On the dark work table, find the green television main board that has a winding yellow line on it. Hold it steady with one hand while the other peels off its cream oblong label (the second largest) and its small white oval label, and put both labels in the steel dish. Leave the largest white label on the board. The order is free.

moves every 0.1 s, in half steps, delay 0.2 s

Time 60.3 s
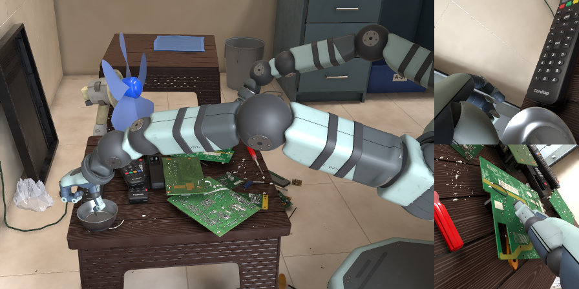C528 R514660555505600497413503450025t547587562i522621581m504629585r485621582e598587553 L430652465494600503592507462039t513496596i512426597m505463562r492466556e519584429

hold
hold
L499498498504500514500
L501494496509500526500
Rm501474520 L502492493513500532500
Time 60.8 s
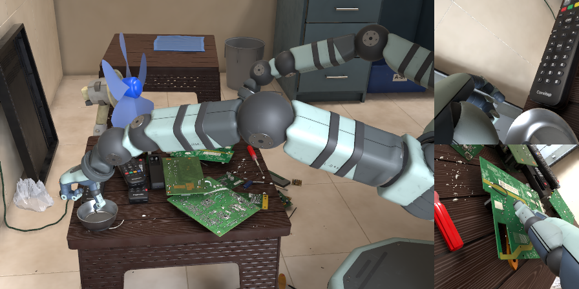C528 R514660555505600497413503450025t547587562i522621581m504629585r485621582e598587553 L430652465494600503592507462039t513496596i512426597m505463562r492466556e519584429

L500496494515500531500
L500498494515500533500
L500500494513500534500
L503500495513500532500
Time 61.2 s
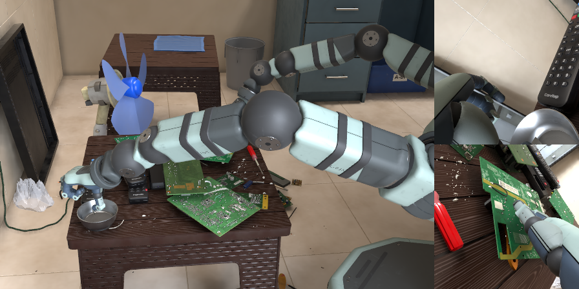C528 R514660555505600497413503450025t547587562i522621581m504629585r485621582e598588553 L429651464471595512588532464039t513496596i512426597m505463562r492466556e520581418

L503500495511500526500
L501500498506500515500
L500502500502500506500
hold
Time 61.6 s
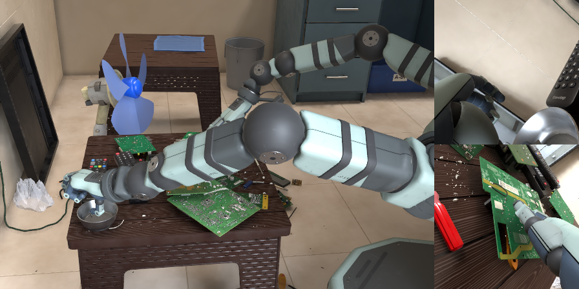C528 R514660555505600497413503450025t547587562i522621581m504629585r485621582e598588553 L429650463453586520580551467039t513496596i512426597m505463562r492466556e520582413

L500502500
hold
L501504502
L503508503
L506512507
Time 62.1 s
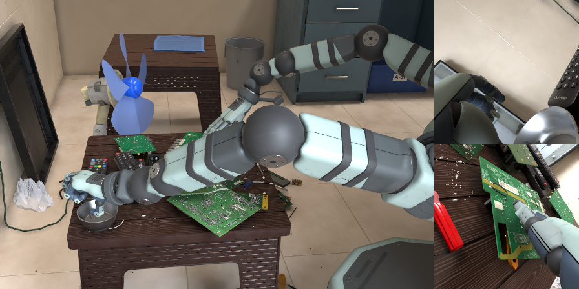C528 R514660555505600497413503450025t547587562i522621581m504629585r485621582e598588553 L429650463451585520578553467039t513496596i512426597m505463562r492466556e520583413

L506510507
L508510508
L508508508
L508506508
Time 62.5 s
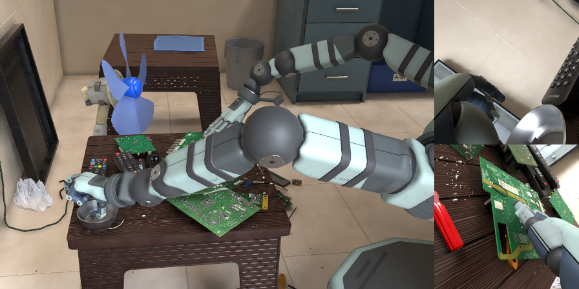C528 R514660555505600497413503450025t547587562i522621581m504629585r485621582e598588553 L430652464451585520578553467039t513496596i512426597m505463562r492466556e520583414

L508506506
L508506508
Rm501475520 L509506510
hold
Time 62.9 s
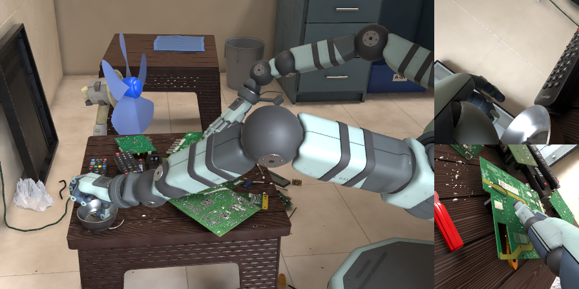C528 R514660555505600497413503450025t547587562i522621581m504629585r485621582e598588553 L432653465451585520578553467039t513496596i512426597m505463562r492466556e520583414

L503502503
hold
Rm501474521
L500500500
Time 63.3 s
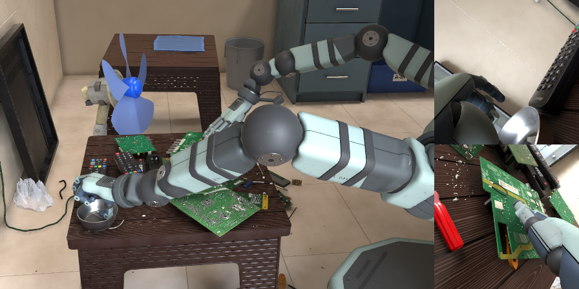C528 R515660555505600497413503450025t547587562i522621581m504630585r485621582e598588553 L433654467451585520578553467039t513496596i512426597m505463562r492466556e520583414

hold
Rm501475520
hold
hold
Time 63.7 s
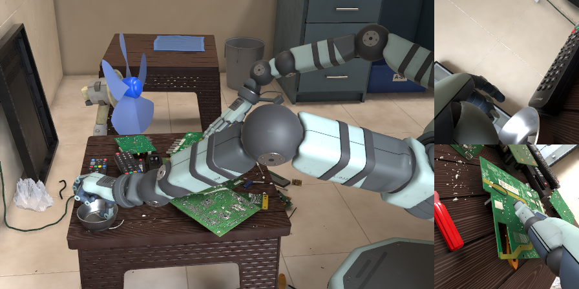C528 R515660555505600497413503450025t547587562i522621581m504630585r485621582e598588553 L433654466451585520578553467039t513496596i512426597m505463562r492466556e520583414

hold
hold
hold
hold
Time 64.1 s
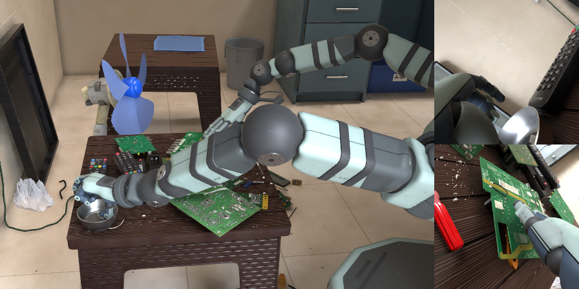C528 R515660555505600497413503450025t547587562i522621581m504630585r485621582e598588553 L433654466451585520578553467039t513496596i512426597m505463562r492466556e520583414

hold
hold
Rm501475519
hold
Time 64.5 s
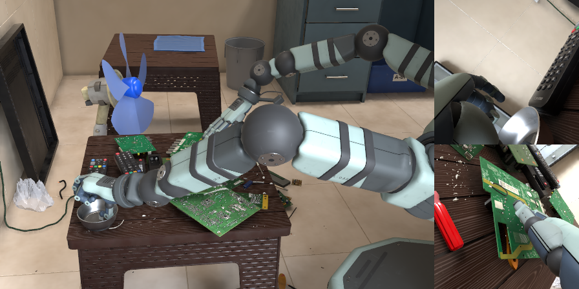C528 R515660555505600497413503450025t547587562i522621581m504630585r485621582e598588553 L433654466451585520578553467039t513496596i512426597m505463562r492466556e520583414

Rm501475519
Rm501474519
hold
L500498500499500498500
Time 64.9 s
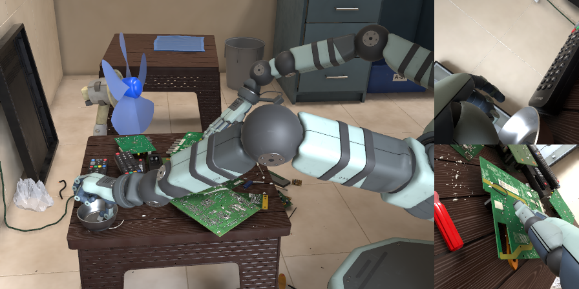C528 R514660555505600497413503450025t547587562i522621581m504629585r485621582e598588553 L433654466451585520578553467039t513496596i512426597m505463562r492466556e520583414

Rm501474520 L498494501498500494500
Rm501475520 L496490499494500487500e502492499
L491488498492500479500
Ri500499501m501473521 L490490494489500474500
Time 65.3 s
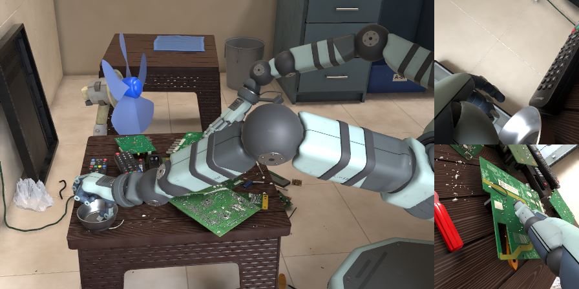C528 R514660555505600497413503450025t547587562i522621581m504629585r485621582e598587553 L433653466453586520580551467039t513496596i512426597m505463562r492466556e520582414

L490490492488500470500
L492492494489500476500
hold
hold
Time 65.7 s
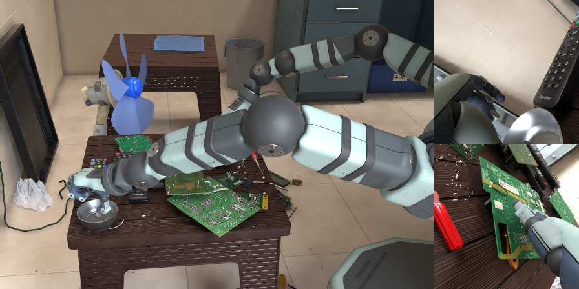C528 R514660555505600497413503450025t547587562i522620581m504629585r485622582e598587553 L431651465470595513587532464039t513496596i512426597m505463562r492466556e520580418

hold
hold
L505506503505500511500
L507510504511500524500
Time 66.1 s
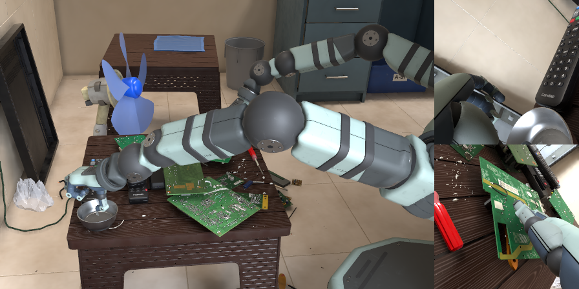C528 R514660555505600497413503450025t547587562i522620581m504629585r485621582e598587553 L431651464473596512588530463039t513496596i512426597m505463562r492466556e520580418

L509512502512500530500
L509514502511500526500
L507514502507500517500
L502514501
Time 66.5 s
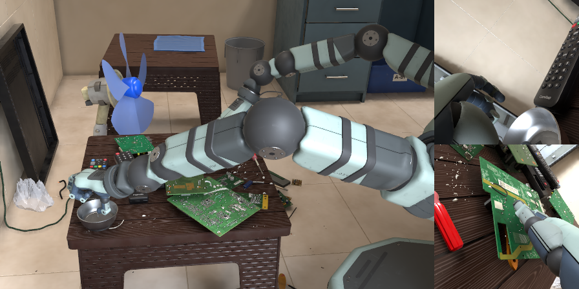C528 R514660555505600497413503450025t547587562i522620581m504629585r485621582e598587553 L432652465458589518582546466039t513496596i512426597m505463562r492466556e520582414

L501510502
L498508501
hold
L501502502
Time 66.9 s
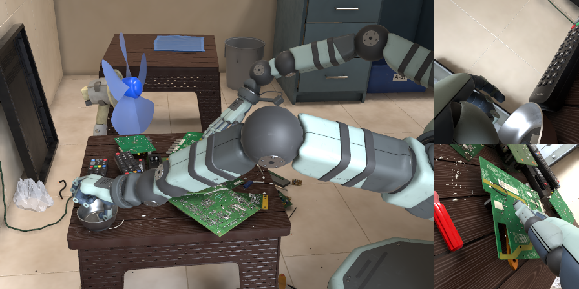C528 R514660555505600497413503450025t547587562i522620581m504629585r485621582e598587553 L433654465453586519580550467039t513496596i512426597m505463562r492466556e520583414

hold
hold
hold
Ri500501500
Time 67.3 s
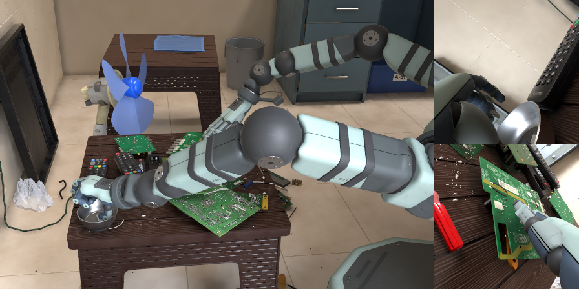C528 R514660555505600497413503450025t547587562i522620581m504629585r485621582e598587553 L433655465454586520580550467039t513496596i512426597m505463562r492466556e520584414

hold
Rm501474520
L500502500
L500506500
